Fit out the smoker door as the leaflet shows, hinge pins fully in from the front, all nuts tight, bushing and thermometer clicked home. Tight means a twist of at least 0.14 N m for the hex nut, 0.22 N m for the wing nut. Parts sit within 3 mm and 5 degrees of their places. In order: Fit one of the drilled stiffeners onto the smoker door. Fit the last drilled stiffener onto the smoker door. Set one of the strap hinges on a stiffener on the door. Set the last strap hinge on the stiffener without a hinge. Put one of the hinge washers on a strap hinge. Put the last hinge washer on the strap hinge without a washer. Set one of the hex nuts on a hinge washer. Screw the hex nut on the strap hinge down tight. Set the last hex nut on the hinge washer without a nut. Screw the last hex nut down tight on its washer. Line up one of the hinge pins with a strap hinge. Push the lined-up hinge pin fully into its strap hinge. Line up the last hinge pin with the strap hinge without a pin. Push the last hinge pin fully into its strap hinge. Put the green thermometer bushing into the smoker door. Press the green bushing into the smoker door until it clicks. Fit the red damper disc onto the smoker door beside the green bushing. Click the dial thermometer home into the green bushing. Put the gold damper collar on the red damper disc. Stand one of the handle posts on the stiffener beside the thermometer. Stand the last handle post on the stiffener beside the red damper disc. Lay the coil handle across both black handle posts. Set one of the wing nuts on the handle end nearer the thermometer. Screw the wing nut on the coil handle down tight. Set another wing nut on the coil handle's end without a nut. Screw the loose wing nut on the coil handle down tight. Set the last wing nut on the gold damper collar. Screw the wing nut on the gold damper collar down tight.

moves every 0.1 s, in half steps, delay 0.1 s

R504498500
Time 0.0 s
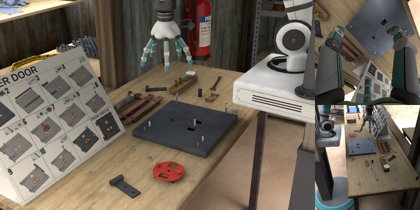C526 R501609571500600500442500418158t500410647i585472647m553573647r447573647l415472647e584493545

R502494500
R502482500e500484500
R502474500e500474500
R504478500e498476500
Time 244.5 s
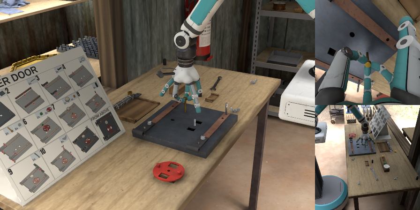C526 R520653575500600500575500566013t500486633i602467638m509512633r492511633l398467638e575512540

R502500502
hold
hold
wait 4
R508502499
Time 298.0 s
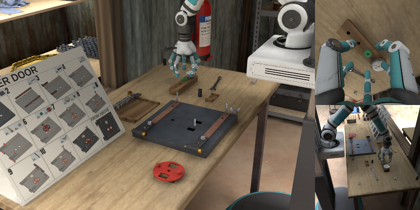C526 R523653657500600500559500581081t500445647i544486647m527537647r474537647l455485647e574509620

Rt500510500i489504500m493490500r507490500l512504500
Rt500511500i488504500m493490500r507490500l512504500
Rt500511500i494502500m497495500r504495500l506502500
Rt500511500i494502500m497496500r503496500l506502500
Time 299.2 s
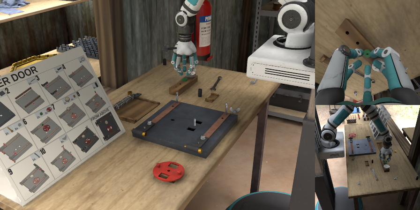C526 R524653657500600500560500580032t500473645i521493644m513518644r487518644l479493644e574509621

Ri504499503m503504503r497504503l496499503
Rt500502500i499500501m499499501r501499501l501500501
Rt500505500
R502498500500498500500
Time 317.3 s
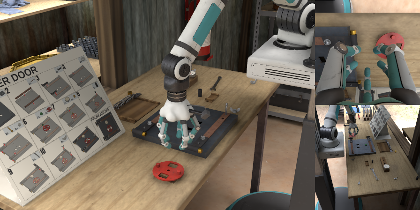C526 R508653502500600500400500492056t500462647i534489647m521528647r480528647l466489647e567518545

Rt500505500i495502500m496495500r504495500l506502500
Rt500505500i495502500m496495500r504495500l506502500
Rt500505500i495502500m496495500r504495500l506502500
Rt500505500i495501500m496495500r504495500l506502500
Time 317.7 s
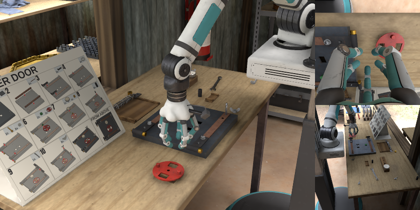C526 R508653502500600500400500492042t500468647i528491647m516522647r484522647l473491647e567518545

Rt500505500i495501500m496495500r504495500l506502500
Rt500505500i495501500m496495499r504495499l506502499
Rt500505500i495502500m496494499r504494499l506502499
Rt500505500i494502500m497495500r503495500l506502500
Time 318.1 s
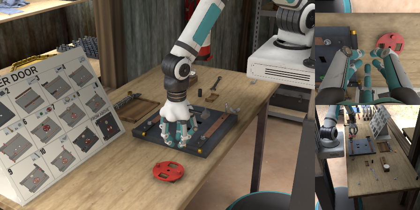C526 R508653502500600500400500492028t500474647i523493647m512517647r488517647l480494647e567518545

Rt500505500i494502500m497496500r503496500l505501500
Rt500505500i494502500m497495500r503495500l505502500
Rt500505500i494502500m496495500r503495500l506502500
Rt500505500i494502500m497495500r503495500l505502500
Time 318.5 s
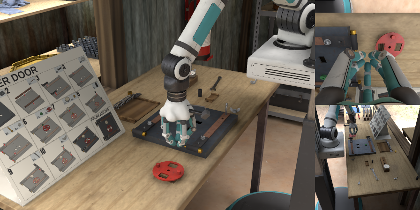C526 R508653502500600500400500492016t500480647i516495647m508511647r492511647l486495647e567518545

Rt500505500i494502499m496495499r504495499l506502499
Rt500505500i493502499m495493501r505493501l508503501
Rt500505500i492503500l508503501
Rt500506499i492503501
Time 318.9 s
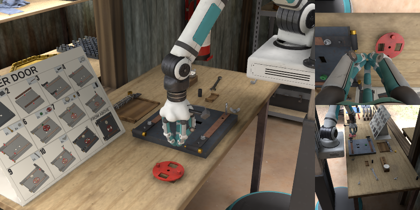C526 R508653502500600500400500492007t500486647i511496648m507508649r494509649l490496649e567518545

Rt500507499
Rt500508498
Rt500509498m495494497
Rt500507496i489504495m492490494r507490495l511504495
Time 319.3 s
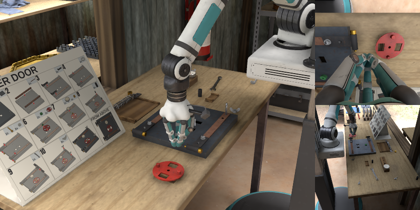C526 R508653502500600500400500492006t500488649i509496651m507509652r494509652l491497652e567518545

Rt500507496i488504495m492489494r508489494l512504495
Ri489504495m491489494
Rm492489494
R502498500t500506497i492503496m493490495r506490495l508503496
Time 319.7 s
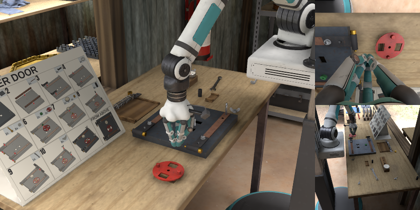C526 R508653502500600500400500492005t500489649i507497651m506509652r495508652l492497651e567518545

R497500490t500489501i509498502m503504501r495505501l491498502
R494500481t500462501i535490503m519526502r479526502l465490503
R492502477t500449498i554484497m530542496r468542496l446484497
R492500477i549485494l451485494
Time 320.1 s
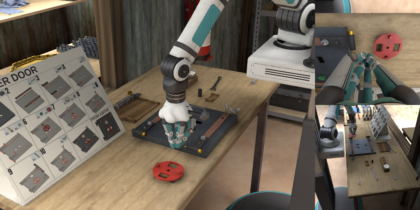C526 R507654500500600500400500492020t500477650i514495653m509513654r491513654l486495653e566519544

R494500477t500477496i533489492m520528492r480528492l467489492
R494500477t500492498l485495495
R492502477i506498498
R492502477i502499499
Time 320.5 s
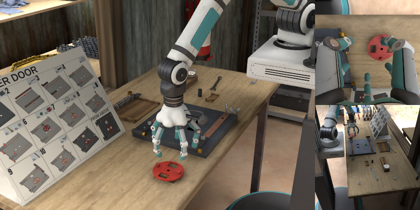C526 R505654495500600500400500492110t500435647i561481647m536550648r463550647l439481648e565522541

R492502479i499500500r500501500l500499500
R492500479i499500500
R492500477500498502500l501500500
R492500477
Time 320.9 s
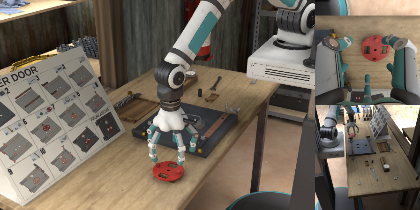C526 R503655490500600500400500492114t500435646i562480647m538553647r462553647l437480647e564526539

R494502479
R494506481
R495512488
R498518496
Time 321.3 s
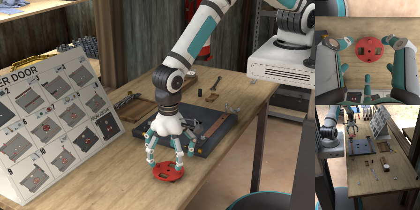C526 R501656485500600500400500491114t500435646i562480647m538553647r462553647l438480647e563529536

hold
R502502500
hold
hold
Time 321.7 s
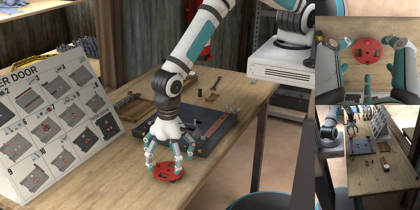C526 R501659484500600500400500491114t500435646i562480647m538553647r462553647l438480647e562532536

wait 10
R502518502
R502536502498498498500
R502540502
R500528500500500500500
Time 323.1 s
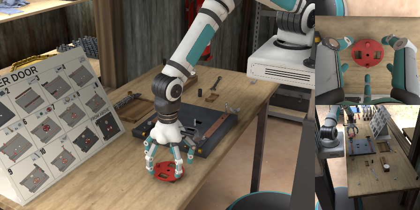C526 R501663484500600500400500490114t500435646i562480647m538553647r462553647l438480647e561534535

R502520500
R502514500
hold
R502500502
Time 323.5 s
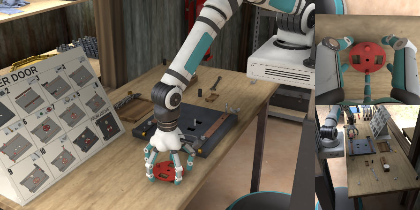C526 R501668484500600500400500490114t500435646i562480647m538553647r462553647l438480647e560538534

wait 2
Rt500502500i499500500m499498500r501499500l501500500
Rt500505500i496501500m497496500r503496500l504501500
Rm497496500
Ri496501500m497496500r503496500l504501500
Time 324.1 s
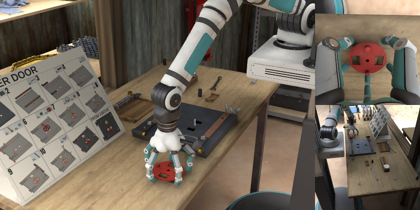C526 R501669484500600500400500490111t500437646i561480647m537551647r463552647l439480647e560538534

Rt500502500i496501500m497496500r503496500l504501500
Ri496501500m497496500r503496500l505502500
Rt500504500i496501500m497496500r503496500
Rt500505500i495502500m497496500r503496500l505502500
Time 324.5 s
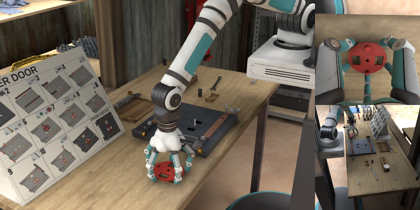C526 R501669484500600500400500490101t500440646i556482647m534547647r466547647l444482647e560538534

Rt500505500m500499500r503496500l505501500
Rt500501500i499500500m499499500r500499500l501500500
Rt500504499i494502499m496495499r503495499l506502499
Rt500507499i489503498m492490498r507490498l510504498
Rt500509499i486504498m491488498r509488498l513505498
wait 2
R502486502t500509499
R502472502
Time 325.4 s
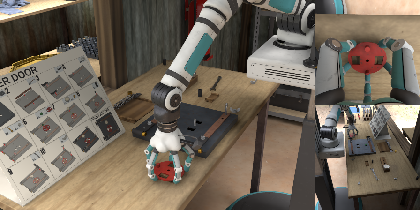C526 R501669484500600500400500490095t500444646i553482646m532544646r468545646l447483646e560538534

R502452500i488505498
R503438506
R514426529
R527428563
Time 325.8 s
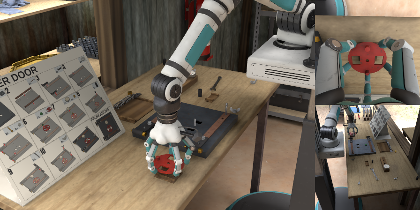C526 R501660484500600500400500490095t500444646i553483646m532544646r468545646l447483646e562532536

R538452594
R547482612
R550498621
R550500621
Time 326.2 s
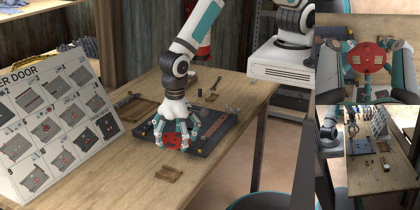C526 R508650503500600499400500490095t500444646i553483646m532544646r468545646l447483646e568516546

R550498619
R550498619500502500500
R548498619
R546498614
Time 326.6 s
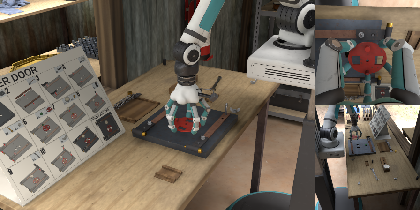C526 R518651529500600499400500491095t500444646i553483646m532544646r468545646l447483646e573506559

R538504592
R529512565
R515522533
R505526510
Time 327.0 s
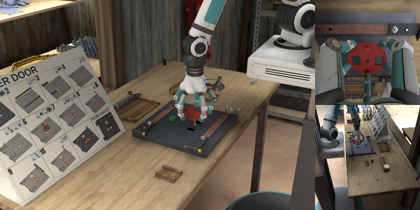C526 R526652549500600499400500491095t500444646i553483646m532544646r468545646l447483646e575501568

R502516500
R502502500502500500500
hold
hold
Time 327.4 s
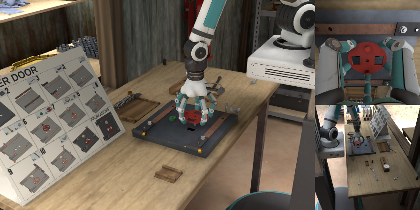C526 R527656550500600500400500491095t500444646i553483646m532544646r468545646l447483646e572503567

hold
hold
R502498500
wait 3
R502500500
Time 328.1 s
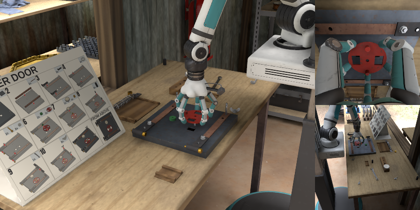C526 R527656550500600500400500491095t500444646i553483646m532544646r468545646l447483646e572503567

R500502500
R500504500
R502504500
R504506500
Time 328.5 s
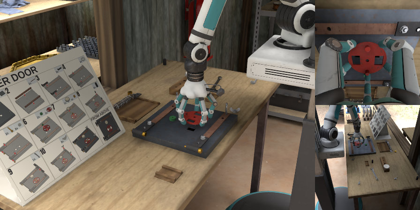C526 R527657550500600500400500491095t500444646i553483646m532544646r468545646l447483646e571504567

R504506500
hold
R502498502
hold
hold
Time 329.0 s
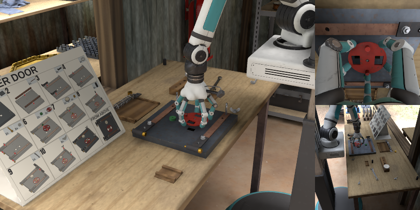C526 R527659550500600500400500491095t500444646i553483646m532544646r468545646l447483646e570505566

R502508500
R502518500
R502518500
R502512500
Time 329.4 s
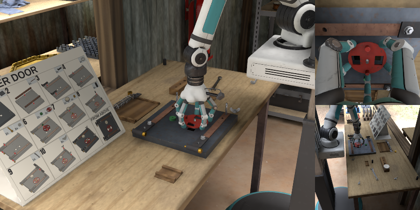C526 R527662550500600500400500491095t500444646i553483646m532544646r468545646l447483646e569507566

R504508500
R504504502
R502500502
hold
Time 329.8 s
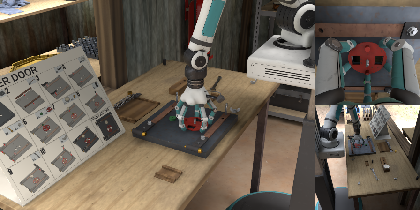C526 R527664550500600500400500491095t500444646i553483646m532544646r468545646l447483646e567508565

hold
Rt500505499i493502499m495494499r504493499l507503499
Rt500501500i499500500m499499500r501499500l501501500
Rt500499500i501500500m500501500r500501500l499500500
R502496500m500501500r500501500
R502482500t500499500i501500500m500501500r500501500l499500500
R504468500t500498500i502499500m502502500r498502500l498499500
R504474502t500497500i503499500m503503500r497503500l497499500
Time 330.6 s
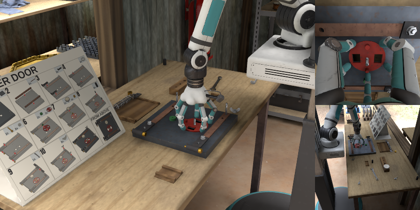C526 R527662550500600500400500491097t500443646i554482646m533546646r467546646l446483646e568507565

hold
hold
hold
R502464522500506500500t500502500i498501500m499498500r501498500l502501500
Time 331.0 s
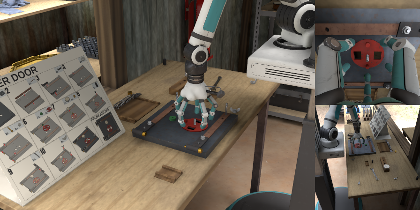C526 R527659550500600500400500491104t500440646i557481646m535548646r465548646l443482646e570505566

R504434551500514500500t500506500i495502500m497495500r503495500l505502500
R507448585500520500500t500509500i491503500m495493500r505493500l509503500
R509482611500524500500t500511500i489503500m493491500r507491500l510503500
R506498621502524500500t500511500i489504500m493491500r507491500l511503500
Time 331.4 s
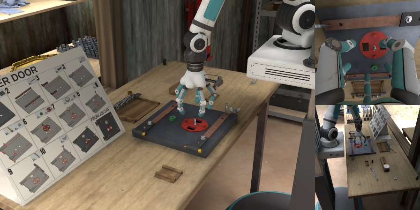C526 R527650560500600500400500500095t500445646i553483646m533545646r467545646l447483646e577499574

R504500623502524500500t500511500i490503500m493491500r507491500l511503500
R506500623502524500500t500503499i495502499m497496499r503496499l505502499
R508498623502524500500t500500501i499500500m500500501r500499500l501500500
R508498623502524500500t500501500i498500500m499499500r501499500l501501500
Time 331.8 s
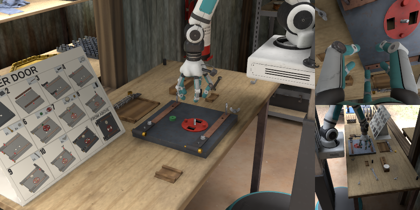C526 R528650586500600500402500518070t500457646i541487646m526535646r474535646l459487646e577498586

R505498625502524500500t500501500
R505498625502524500500t500505499i493502499m495493499r505494499l507502499
R508500623502524500500t500502500i499501500m499498500r501498500l502500500
R508500623502522500500t500502500i497501500m498498500r502498500l503501500
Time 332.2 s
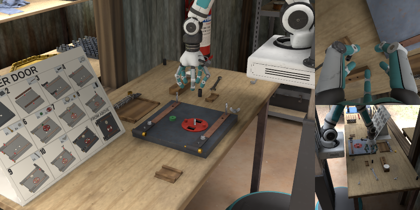C526 R529650613500600499407500536068t500458646i539487646m525534646r476534646l460487646e578499599

R506498623502522500500t500500501i502500501m501501501r499501501l499500501
R506498623502524500500m501501500
R508498623502524500500
R508500621502524500500
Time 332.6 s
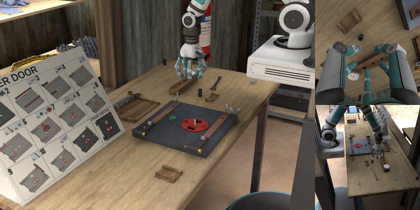C526 R530650639500600499414500551065t500459647i538488647m524533647r476533647l462488647e578502611

R506500613502522500500
R504498591502518500500
R504500569502512500500
R505508541502508500500
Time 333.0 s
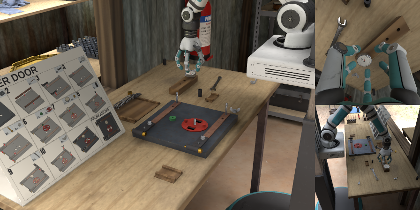C526 R531650663500600500424500565066t500459647i539488647m524533646r476533647l461488647e579507622

R502514522
R501510508500502500500
hold
hold
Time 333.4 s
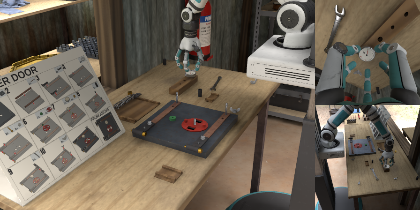C526 R531652669500600500426500567066t500459647i539488647m524533646r476533647l461488647e578510626

R502498498
hold
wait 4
R504516502
R506534504500502500500
